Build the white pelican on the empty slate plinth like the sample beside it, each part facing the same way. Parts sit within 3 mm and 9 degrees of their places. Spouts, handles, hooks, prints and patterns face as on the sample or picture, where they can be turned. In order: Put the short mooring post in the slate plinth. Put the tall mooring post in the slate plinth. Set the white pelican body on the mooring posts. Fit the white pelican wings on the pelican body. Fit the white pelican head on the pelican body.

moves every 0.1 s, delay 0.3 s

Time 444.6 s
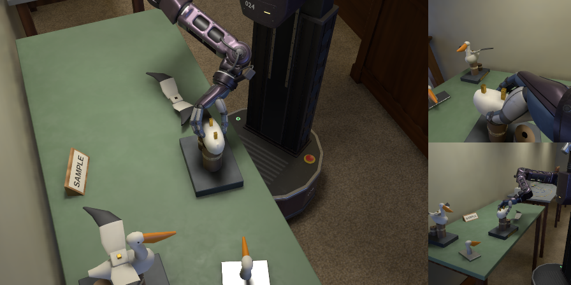C550 R498732451513574434406487468044t513511605i518565605m503567606r489565602l476562592e467681529

hold
hold
Rt500506500i500497500m500497500r500499500
Rt499500500i499500500m500499500r499500500
Rt500498500i500502500m500502500r500502500l500502500
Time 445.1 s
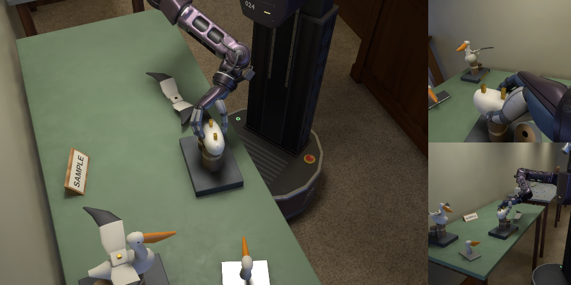C550 R498733451513574434406488468043t513511604i518565605m503568606r490565602l476562592e467682529

Rt500496500i500504500m500504500r500504500l500505500
Rt500490500i500512500m500511500r501512500l500512500
Rm500509500r500511500l501513499
Rt500495499m500505499
Ri500501499
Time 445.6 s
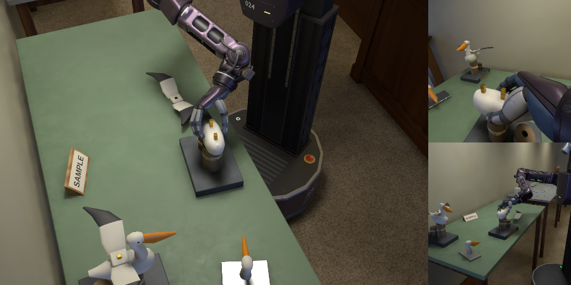C550 R498733451513574434406488467048t513508605i518568606m503570606r489567602l476564592e467682529

Rl500503499
hold
hold
R500492504t500499500i500502500m500501500r500501500l500501500
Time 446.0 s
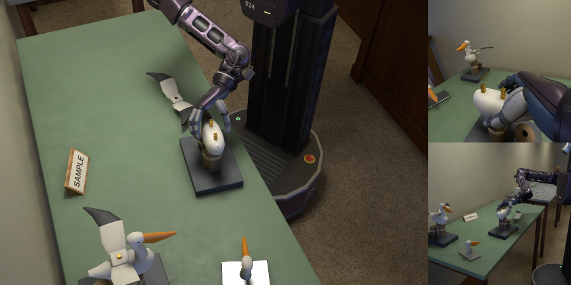C550 R498733451514574434406488468065t513501604i518578605m503578605r489578602l477577591e467682529

R500483509t500497500i500504500m500503500r500504500l500503499
R499473514r500503500e493479509
R498468516t500497500i500503500m500503500r500503500l500503499e494469512
R497470517500498501500e493467515
R497475516501495502500e491473517
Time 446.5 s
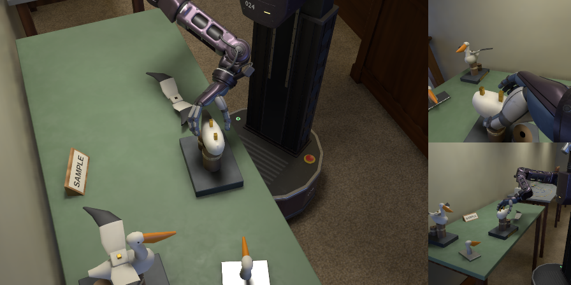C550 R498730453513574434406488468067t513500604i518579605m503579605r489579602l477580590e466680530

R496484514503490503500e485483519
R495491512504485503500e481489521
R494496511505482503500e480492523
R494497511505482504500e481494523
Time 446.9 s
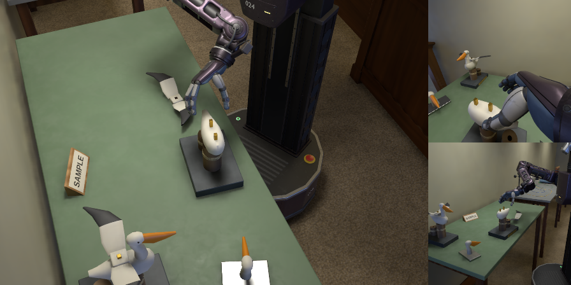C550 R497718459515574435407487465073t513497604i518582605m503582605r489582602l477582589e463668536

R495497511505482504500e482494523
R495497511504482504500e484494523
R494498511504482504500e486494523
R494498511505481504500
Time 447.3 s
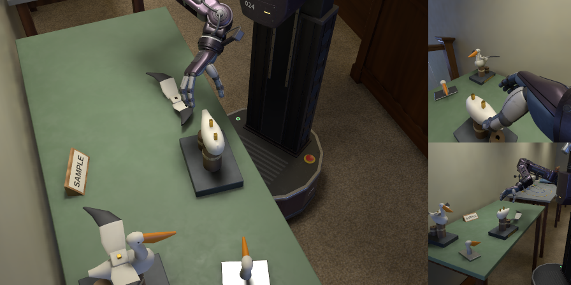C550 R494716464525579444419486443073t513497604i518582605m503582605r489582602l477582589e455664545

R495497511505482505500
R495497511504482505500
R496497511503482505500
R495497511503482505500e498486516
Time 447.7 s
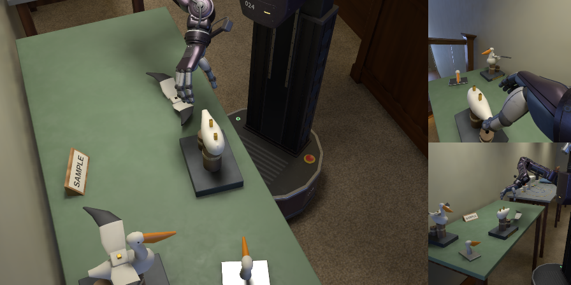C550 R492715469533584457438486423073t513497604i518582605m503582605r489582602l477582589e449662554

R496498511503482505500e503482513
R496497510503482506500e505482512
R496497511502482506500e504486511
R495497511501482506500e499493511
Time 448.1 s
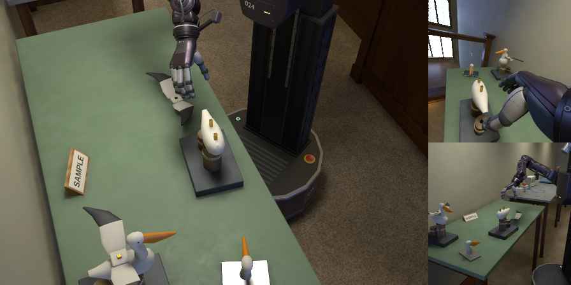C550 R489714474537588471460486409073t513497604i518582605m503582605r489582602l477582589e446658562

R495497511501482506500e492505510
R496498510501481506500
R497498511501481506500
R497498511500481507500
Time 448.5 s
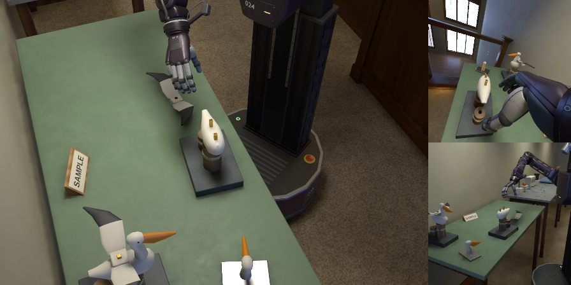C550 R487713479536592482486487402073t513497604i518582605m503582605r489582602l477582589e447652567

R497498511500482507500
R497498511500482506500
R497498510500484505500
R498498509500487504500
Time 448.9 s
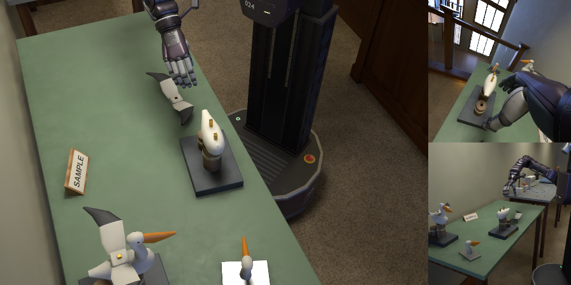C550 R485712483532594491509487401073t513497604i518582605m503582605r489582602l477582589e441661570

R499499506501491504500
R500499504501493503500
hold
hold
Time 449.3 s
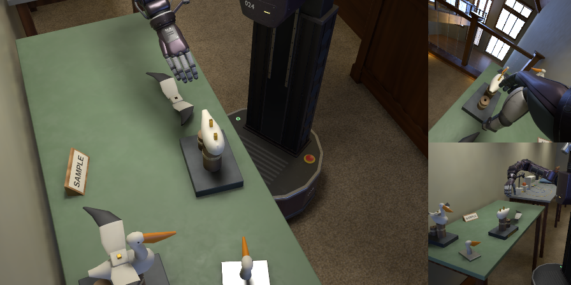C550 R483711488525597498535489407073t513497604i518582605m503582605r489582602l477582589e438667572

hold
R501498500e501496500
R501493500e501491501
R501485500e500485501
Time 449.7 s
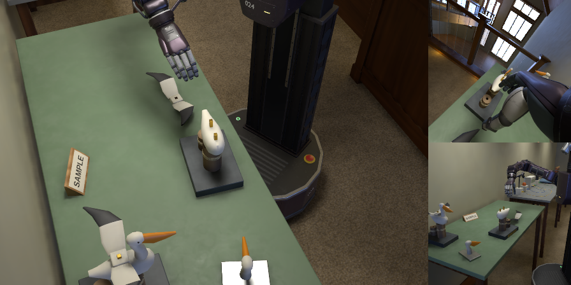C550 R482711489523597500541490409073t513497604i518582605m503582605r489582602l477582589e437668572

R502478500e500480501
R502475500e500478501
R502475500e500478501
R501477500e500479501
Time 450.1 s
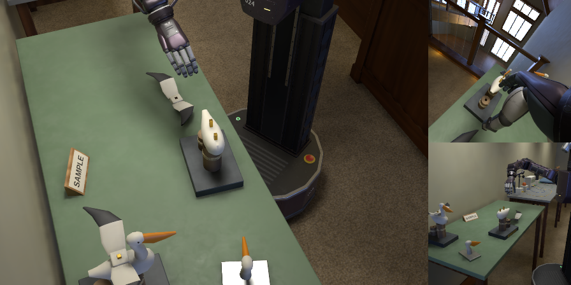C550 R482708489523597500541490409073t513497604i518582605m503582605r489582602l477582589e438665572

R501480500e499481501
R501480500e499480501
R501479500e499478501
R502477500e500477501
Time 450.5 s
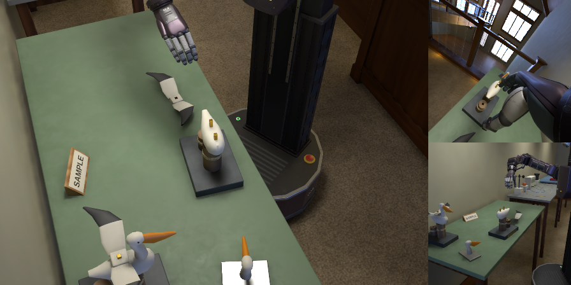C550 R482697489523597500541490409073t513497604i518582605m503582605r489582602l477582589e438656572

R502478500e500478501
R502479500e500480501
R501481500e499481501
R501486500e499482500
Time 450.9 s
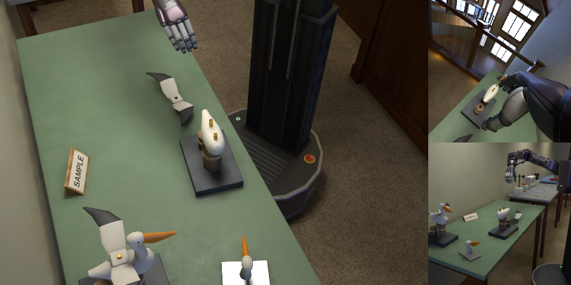C550 R482688489523597500541490409073t513497604i518582605m503582605r489582602l477582589e438647572

R502493500e499489500
Re499497501
hold
hold
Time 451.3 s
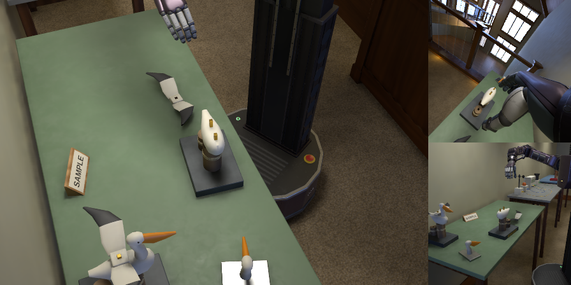C550 R482682489523597500541490409073t513497604i518582605m503582605r489582602l477582589e438638572

R500503502499497501500
R500508504498494502500
R499513507498490502500
R498517509497487503500
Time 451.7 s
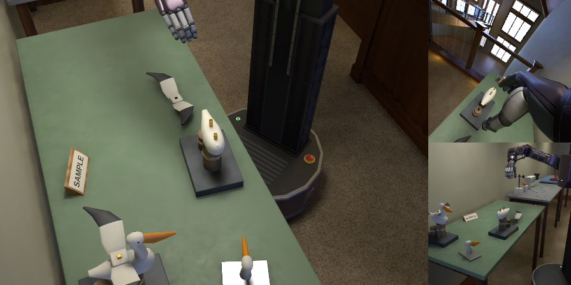C550 R482681489523597500542490410073t513497604i518582605m503582605r489582602l477582589e438638572

R497522510496485504500
R497525512496483504500
R497526512496482504500e495521504
R496526512496482505500e496519504
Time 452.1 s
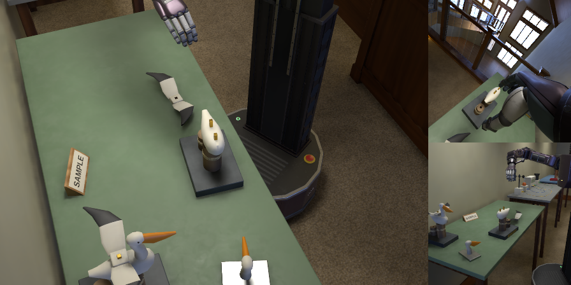C550 R481687492520598499553489416073t513497604i518582605m503582605r489582602l477582589e436643573

R496526512496482505500e497518503
R496526513496482504500i500499500e497520504
R496526513496482504500e498519503
R496527513495481504500t500501500m500499500r500499500l499500500e498519503
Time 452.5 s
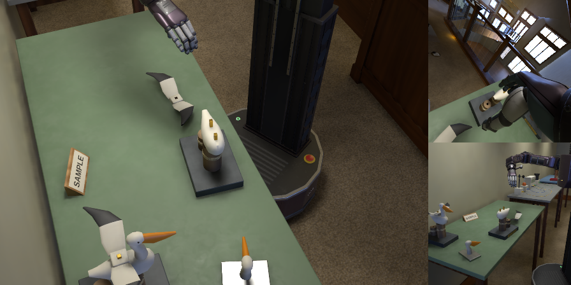C550 R478699497514599497575488435073t513497604i518582605m503582605r489582602l477582589e434652574

R496527512495481503500l499500500e499518503
R496526512495482503500i500499500m500498500l500499500
R496527512495482503500r500499500
R496526513494482502500t500502500i500498500m500498500r500498500
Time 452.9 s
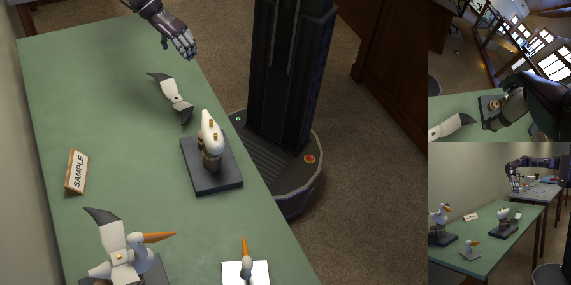C550 R476710502510599493590488458072t513497604i518581605m503581605r489582602l476581589e433660575

R496526513494482501500l500501499
R495526513494482501500t500504500i500498500r500497500l500501500
R495527513494481501500t499502500i500498500m500498500
R495526512494482501500t499503500m500499500r500497500l499500500
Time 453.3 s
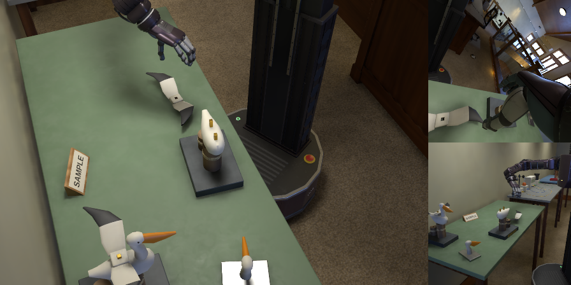C550 R474721507510599488598489484068t513499604i518580605m503579605r489580602l477578591e433668577

R495526512494482501500i500497500m500497500e502512500
R495526512494482501500t500503500m500499500r500497500l500498501e502510500
R496526513494482500500t500508501i500495501m500498500
R496526513495482500500t500502500i500498500m501500500r500498500l500498501
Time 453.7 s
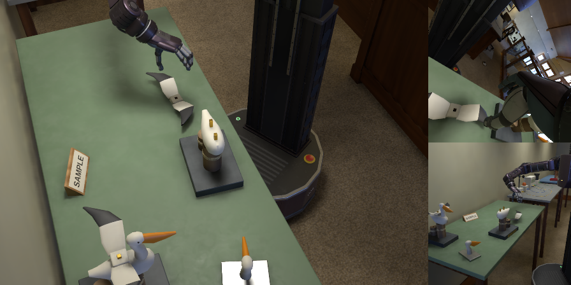C550 R471732512513598482599489511064t512502604i518578605m503578605r489577602l477578591e433675578

R496523511495484500500t500506500i500496500m500498500
R497518508496487500500t500499500i500501500m500499500r500498500e502504497
R498513506497491500500i500499500m500497500l500499500e501499496
R499508504498494501500m500497500r500499500e500498497
